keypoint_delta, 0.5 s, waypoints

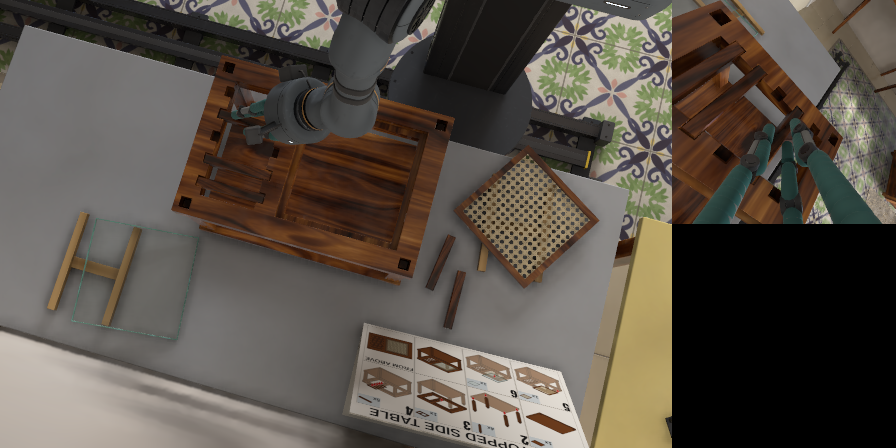R -157 1084 354, -60 78 18, -75 -62 22, 27. Base. Camera 1350, 0 99 15, 100 0 0

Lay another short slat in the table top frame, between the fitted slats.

R548451464510505486508510492 B500500500
